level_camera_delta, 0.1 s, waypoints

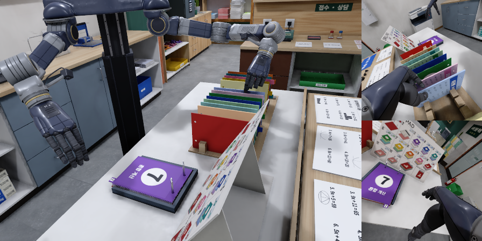R -313 374 547, 0 100 0, 77 0 -64, 96, tips 15 -12 123, 21 106 124, 4 106 125, -13 107 122, -28 104 102. L 242 399 955, -24 96 11, 42 0 91, 3, tips 15 -34 125, 15 -60 126, 6 -43 74, -10 -40 66, -22 -39 60. Base. Camera 562, -3 48 87, 100 6 0

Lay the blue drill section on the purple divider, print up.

R500500500t500500500 L500511500500501501501i500501500m500500499r500499499l500500499 B500500500
